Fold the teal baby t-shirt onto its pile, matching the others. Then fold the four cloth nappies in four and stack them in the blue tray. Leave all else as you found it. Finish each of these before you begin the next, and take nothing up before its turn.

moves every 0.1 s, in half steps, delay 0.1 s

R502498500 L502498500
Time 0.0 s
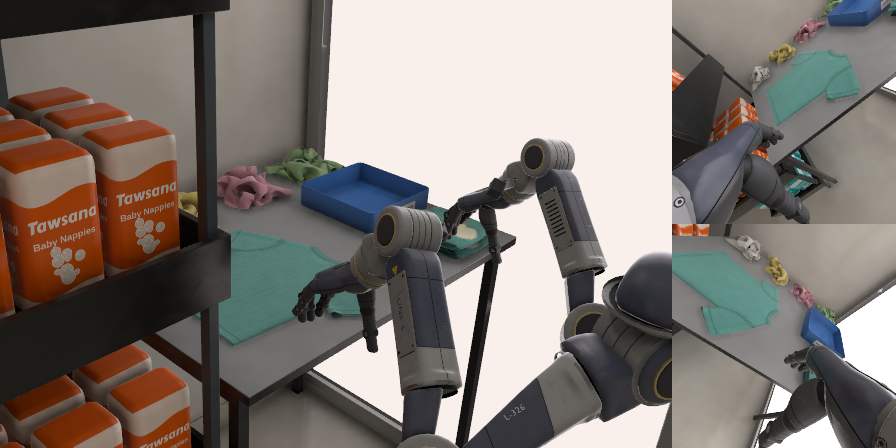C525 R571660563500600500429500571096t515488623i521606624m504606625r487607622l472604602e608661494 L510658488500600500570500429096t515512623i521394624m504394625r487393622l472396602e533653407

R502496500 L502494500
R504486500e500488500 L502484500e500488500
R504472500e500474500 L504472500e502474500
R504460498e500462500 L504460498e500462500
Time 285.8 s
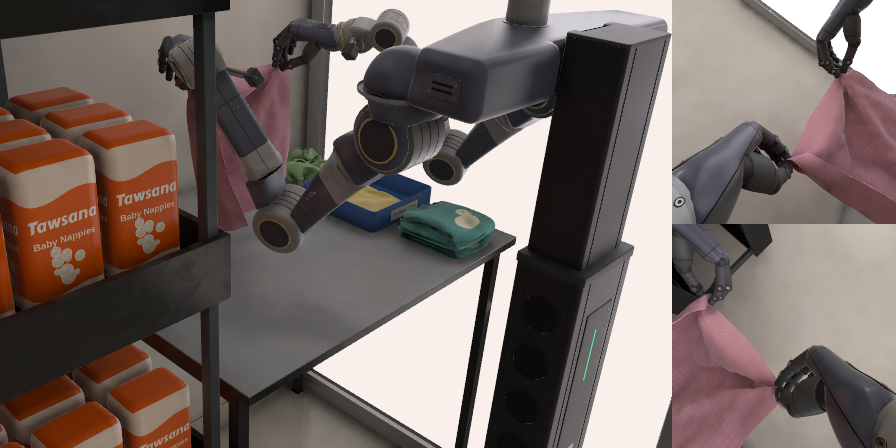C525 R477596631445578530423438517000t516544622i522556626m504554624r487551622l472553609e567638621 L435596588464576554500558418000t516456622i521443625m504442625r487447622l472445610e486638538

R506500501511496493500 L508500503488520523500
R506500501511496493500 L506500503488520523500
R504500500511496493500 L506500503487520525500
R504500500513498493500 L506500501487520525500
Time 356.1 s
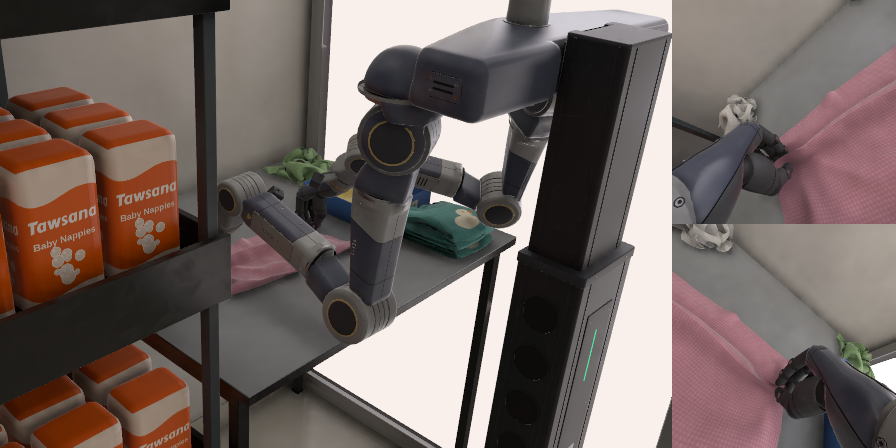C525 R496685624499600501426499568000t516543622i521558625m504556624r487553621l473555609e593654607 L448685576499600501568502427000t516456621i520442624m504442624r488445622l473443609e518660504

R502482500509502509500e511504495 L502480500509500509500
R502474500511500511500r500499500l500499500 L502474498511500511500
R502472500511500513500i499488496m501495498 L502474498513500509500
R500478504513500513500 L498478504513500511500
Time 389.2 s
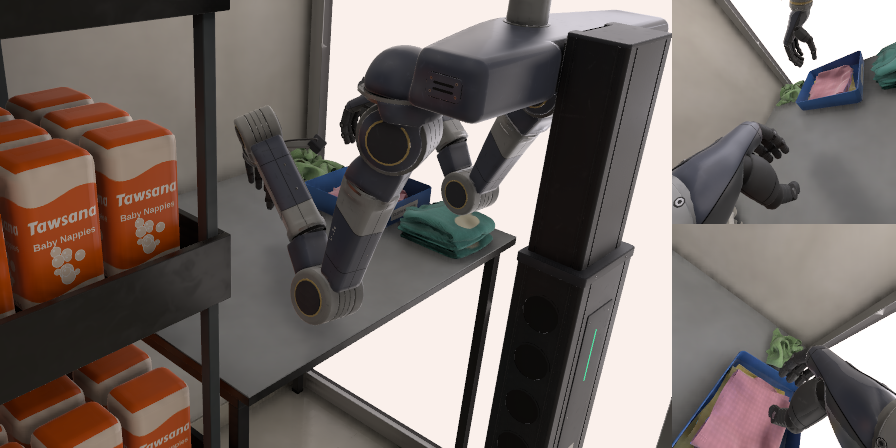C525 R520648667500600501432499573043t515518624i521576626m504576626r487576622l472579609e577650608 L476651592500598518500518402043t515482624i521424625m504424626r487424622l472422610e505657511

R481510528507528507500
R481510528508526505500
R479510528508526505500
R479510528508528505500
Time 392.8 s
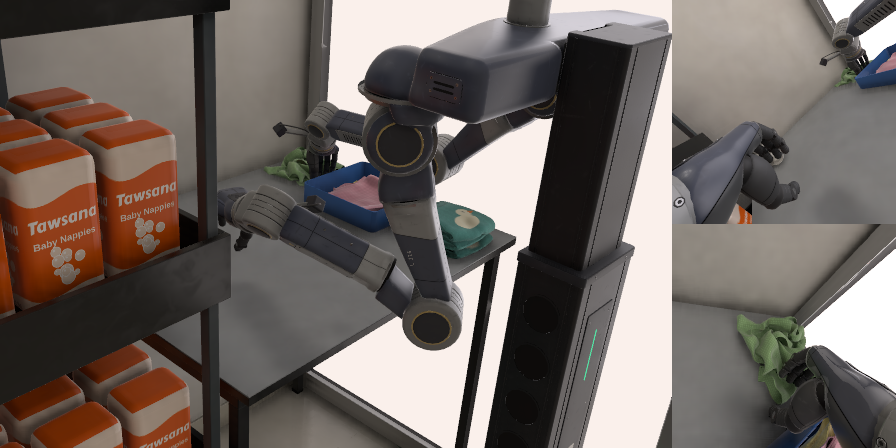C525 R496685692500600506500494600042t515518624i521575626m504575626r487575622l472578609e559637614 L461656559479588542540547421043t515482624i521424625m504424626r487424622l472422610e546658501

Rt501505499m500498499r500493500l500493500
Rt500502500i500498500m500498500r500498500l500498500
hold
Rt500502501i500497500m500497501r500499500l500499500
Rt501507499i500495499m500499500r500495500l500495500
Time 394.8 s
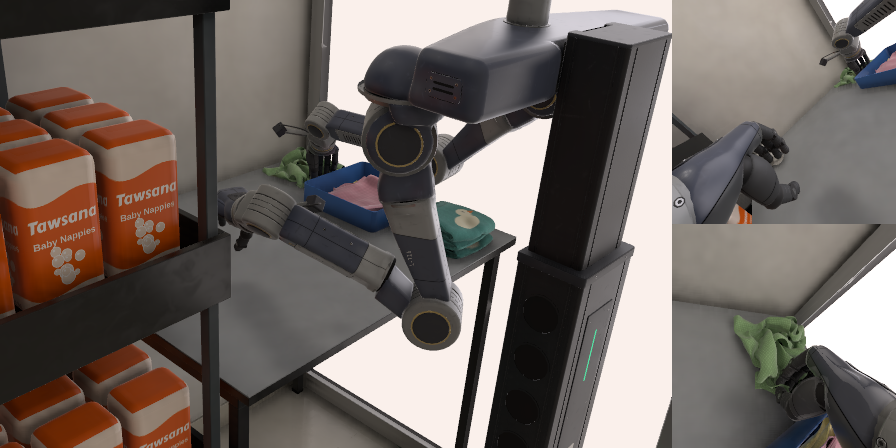C525 R496685692500600505500495600000t517544621i521558625m504559624r487556622l472558609e559637614 L461656559479588542540547421043t515482624i521424625m504424626r487424622l472422610e546658501

Ri499488496m500495498r500498500
Rt500512495
Ri499488495m500495498r500498500l500498500
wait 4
L502498500
hold
hold
L502500500
hold
R502496498
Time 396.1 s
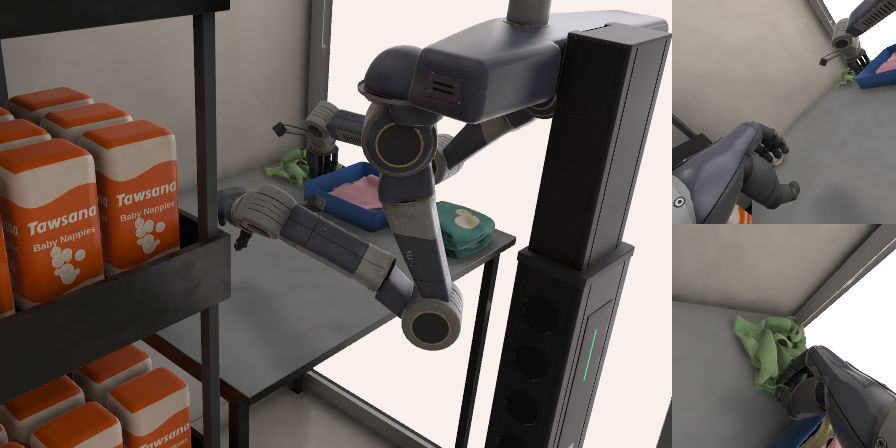C525 R496685692500600505500495600000t516544621i520558625m504558624r487554622l473555609e559637614 L461656559479588542540547421043t515482624i521424625m504424626r487424622l472422610e546658501

R498472502506498501500
R492446503510496501500
R488432503512496501500
R488430501512496499500
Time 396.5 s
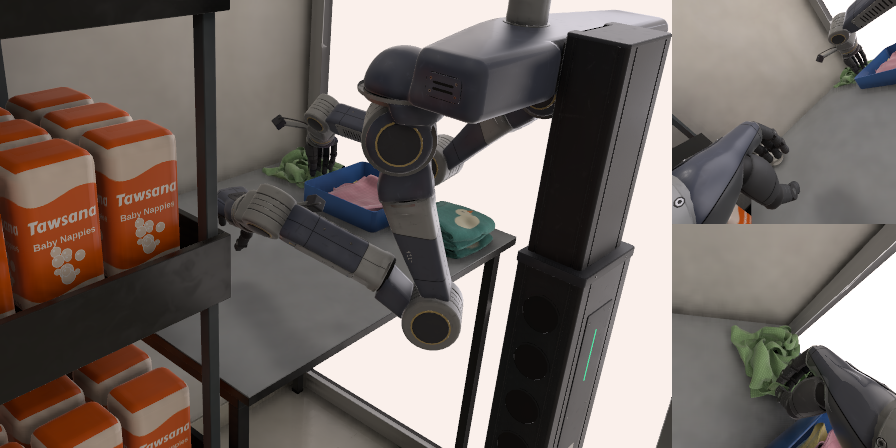C525 R495677693500599510498490599000t516545621i520558625m504557624r487553622l473555609e559637613 L461656560479588542540547421043t515482624i521424625m504424626r487424622l472422610e546658501

R486432501514494499500i500487496
R486432499514494501500
R488436497512494501500m500495499
R488438495510494501500t501513494i499487495r500499500
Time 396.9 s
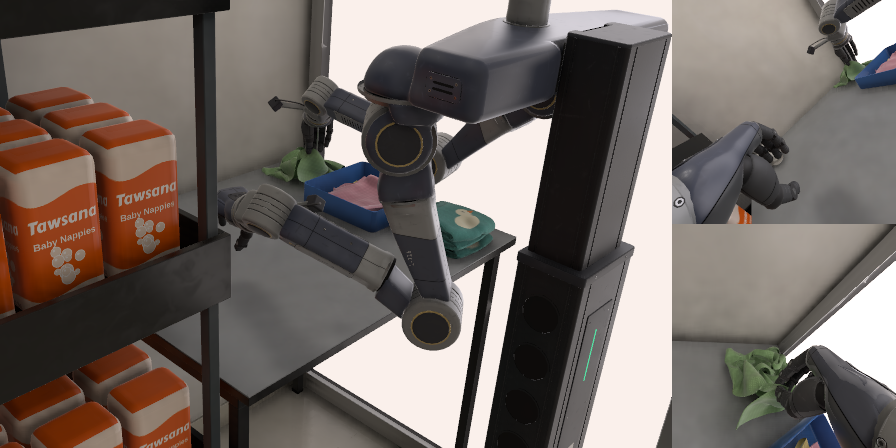C525 R492663693499598520494480598000t517544621i521557626m504557624r487553622l473555609e558636613 L461656559479588542540547421043t515482624i521424625m504424626r487424622l472422610e546658501

R486438495510492501500t501514494l500499500
R485440492512492501500m501495498r500498500
R485442488512492501500i499487495
R481440484512490501500
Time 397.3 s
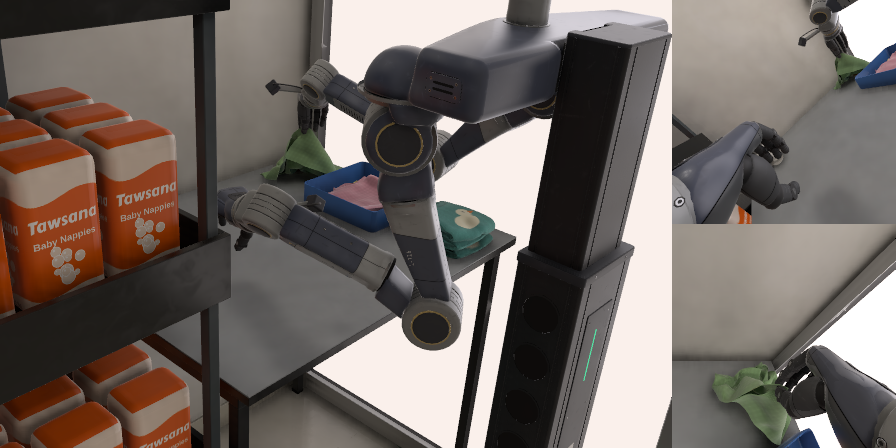C525 R488650692497596528489472595000t517544621i522557626m504557625r487552622l473554609e557635613 L461656559479588542540547421043t515482624i521424625m504424626r487424622l472422610e546658501

R478440482510488501500
R476442480510488501500
R476444478510488503500
R474446475510488503500
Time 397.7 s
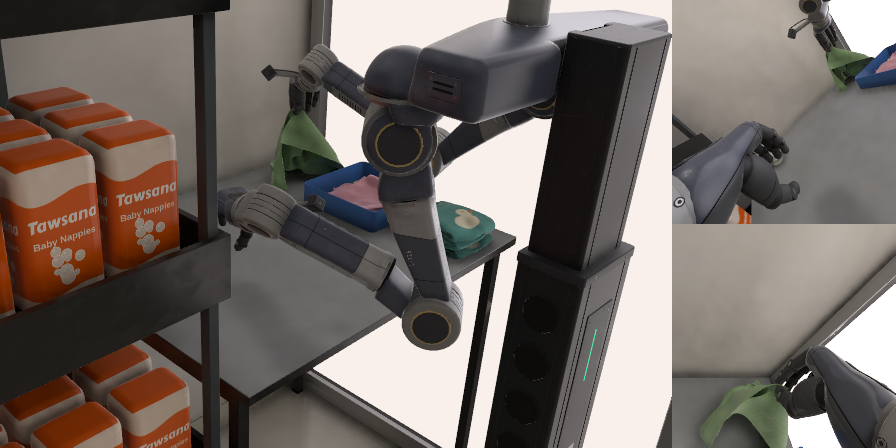C525 R483637689493593535481464591000t517544621i522557626m504557625r487551622l473554609e555633613 L461656559479588542540547421043t515482624i521424625m504424626r487424622l472422610e546658501

R472446475510488503500
R471446473510486503500
R471446471510486503500
R471448471510486503500
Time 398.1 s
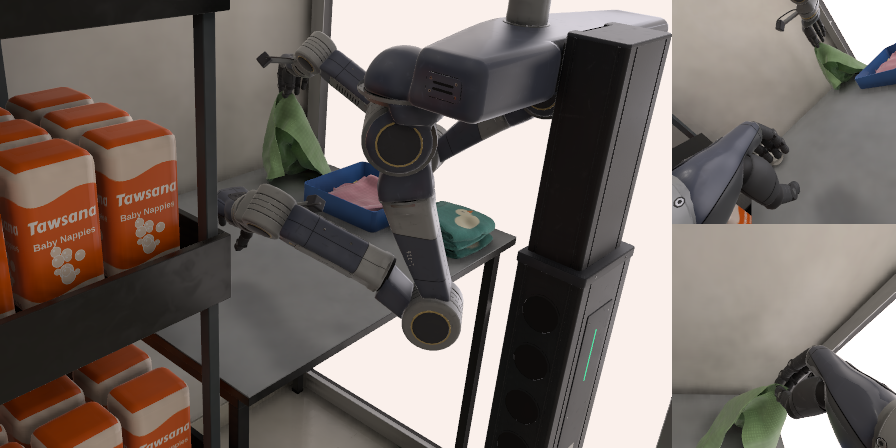C525 R476625683487590541473457586000t517544621i522557626m504557625r487551622l473554609e552631613 L461656559479588542540547421043t515482624i521424625m504424626r487424622l472422610e546658501

R471448469510486503500
R471450469510486503500
R473452471510486505500
R473452471508486505500
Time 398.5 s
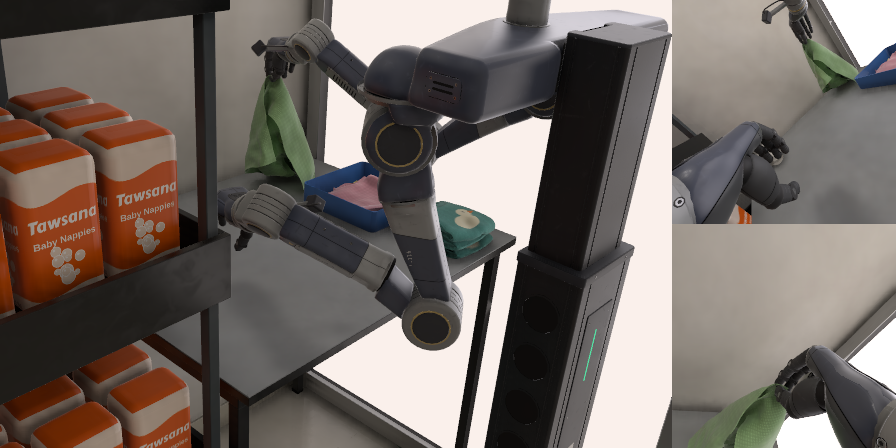C525 R469614677481587546465450580000t517544621i522557626m504557625r487551622l473554609e550629612 L461656559479588542540547421043t515482624i521424625m504424626r487424622l472422610e546658501

R475454469508486505500
R477456468508486505500
R481456466508486505500
R484456462508486505500
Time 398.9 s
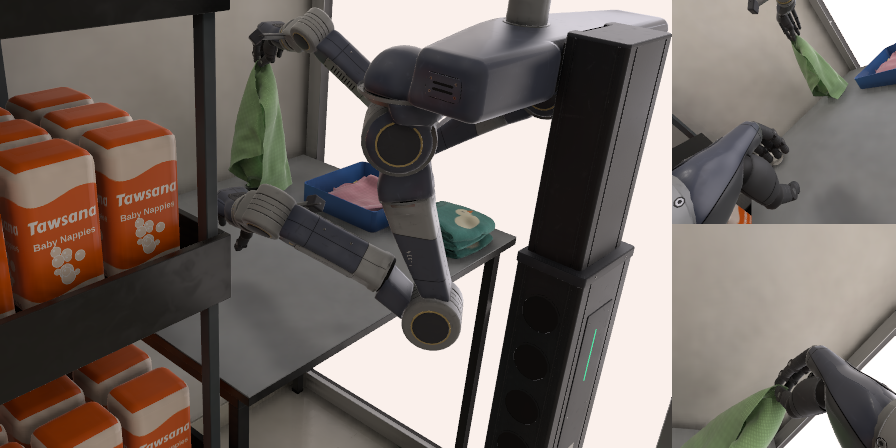C525 R463604670473583548459445573000t517544621i522557626m504557625r487551622l473554609e547626611 L461656559479588542540547421043t515482624i521424625m504424626r487424622l472422610e546658501

R484458458508486505500
R486458456508484505500
R488460455508484505500
R491460451506486505500
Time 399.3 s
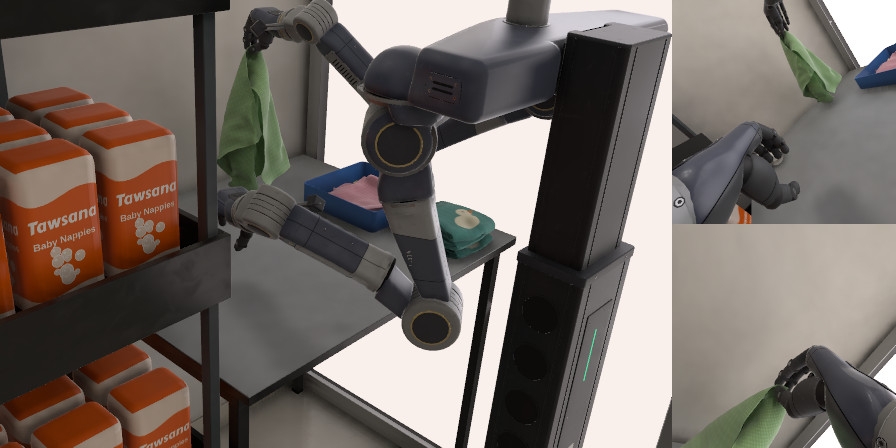C525 R459595661464579549453439564000t517544621i522557626m504557625r487551622l473554609e546625610 L461656559479588542540547421043t515482624i521424625m504424626r487424622l472422610e546658501

R493460449506486505500
R493462447505484507500
R495464445505484507500
R496466443506484505500
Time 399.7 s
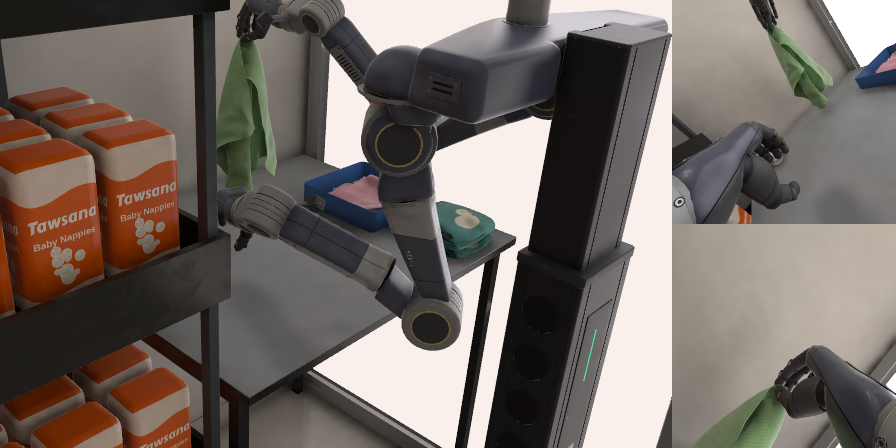C525 R457587650456576548449435556000t517544621i522557626m504557625r487551622l473554609e544625608 L461656559479588542540547421043t515482624i521424625m504424626r487424622l472422610e546658501

R496466443506484505500
R495468447506486505500
R499480466504492504500
R501492488500496502500
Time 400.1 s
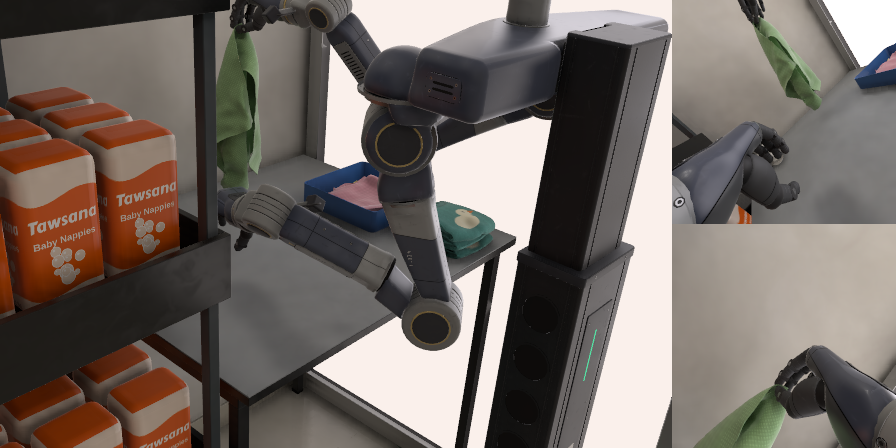C525 R455580638448572546446431547000t517544621i522557626m504557625r487551622l473554609e543624606 L461656559479588542540547421043t515482624i521424625m504424626r487424622l472422610e546658501

hold
L502498500
hold
hold
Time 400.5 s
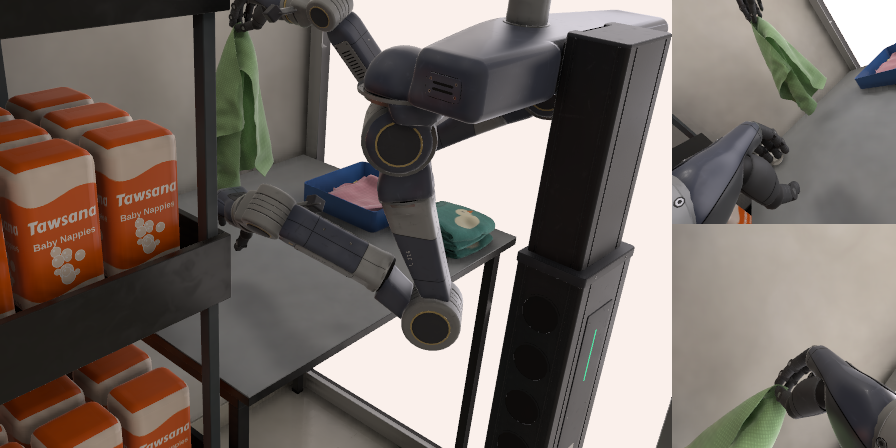C525 R455580638448572545445431547000t517544621i522557626m504557625r487551622l473554609e543624606 L461656559479588542540547421043t515482624i521424625m504424626r487424622l472422610e546658501

hold
hold
R504500500
hold
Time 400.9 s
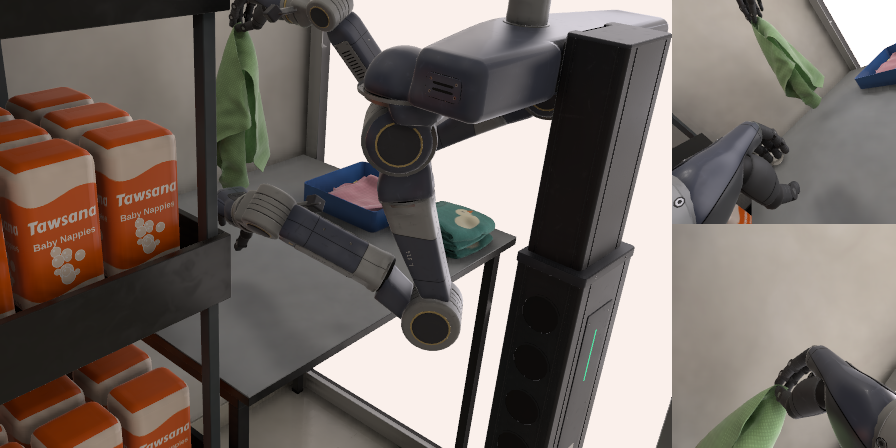C525 R455580638448572545445431547000t517544621i522557626m504557625r487551622l473554609e543624606 L461656559479588542540547421043t515482624i521424625m504424626r487424622l472422610e546658501

hold
hold
hold
hold
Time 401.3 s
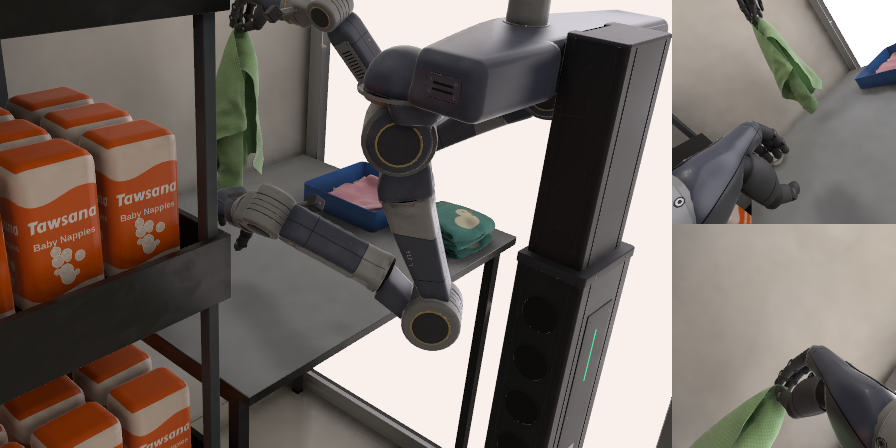C525 R455580638448572545445431547000t517544621i522557626m504557625r487551622l473554609e543624606 L461656559479588542540547421043t515482624i521424625m504424626r487424622l472422610e546658501

hold
hold
hold
hold
